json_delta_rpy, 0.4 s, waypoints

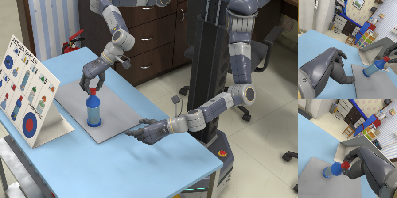R 641 -109 184, 5 -12 -99, 91 -41 9, 20, tips 15 28 124, 24 63 126, 5 63 125, -10 43 56, -22 42 50. L 642 108 111, 0 -91 -41, -100 0 0, 46, tips 15 -5 124, 14 -88 125, 6 -43 74, -10 -40 66, -22 -39 59. Base. Camera 1625 888 1251, -63 -46 -62, -61 79 4

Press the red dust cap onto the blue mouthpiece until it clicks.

{"right": {"position": {"x": 0.3, "y": -3.5, "z": -8.6}, "rotation": {"roll": 9.8, "pitch": 2.3, "yaw": 0.2}, "grip": 0.06, "thumb": {"thumb_x": 3.9, "thumb_y": 28.6, "thumb_z": -10.9}, "index": {"index_x": -2.7, "index_y": -16.3, "index_z": -6.1}, "middle": {"middle_x": -0.1, "middle_y": -13.1, "middle_z": -5.4}, "ring": {"ring_x": -0.1, "ring_y": -0.3, "ring_z": 0.0}, "little": {"little_x": 0.5, "little_y": -0.4, "little_z": 0.4}}, "left": {"position": {"x": -0.1, "y": -0.2, "z": 0.4}, "rotation": {"roll": 0.8, "pitch": -0.2, "yaw": -0.1}, "grip": 0.47, "thumb": {"thumb_x": -0.1, "thumb_y": -0.5, "thumb_z": 0.0}, "index": {"index_x": 0.0, "index_y": -0.2, "index_z": 0.0}, "middle": {"middle_x": 0.0, "middle_y": -0.1, "middle_z": -0.1}, "ring": {"ring_x": -0.1, "ring_y": -0.1, "ring_z": -0.2}, "little": {"little_x": 0.4, "little_y": -0.2, "little_z": -0.6}}, "base": {"forward": -0.3, "left": -0.2, "turn_left": 0.0}}
